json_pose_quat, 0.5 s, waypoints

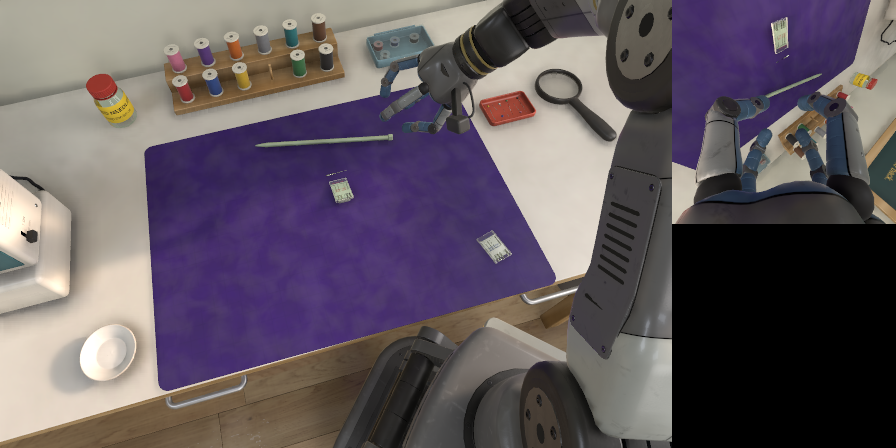R 340 -327 134, 59 21 -78, 79 -35 50, 45, tips 0 -30 123, 29 0 123, 0 29 123, -30 0 123. Camera 184 100 617, 26 -39 -88, -87 -49 -4
{"arm": {"position": [0.340, -0.327, 0.134], "rotation": [0.097, 0.758, 0.563, 0.314], "gripper": 0.045, "thumb": [0.000, -0.030, 0.123], "index": [0.029, 0.000, 0.123], "middle": [0.000, 0.029, 0.123], "ring": [-0.030, 0.000, 0.123]}}

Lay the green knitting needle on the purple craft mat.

{"arm": {"position": [0.334, -0.324, 0.139], "rotation": [0.094, 0.758, 0.564, 0.315]}}
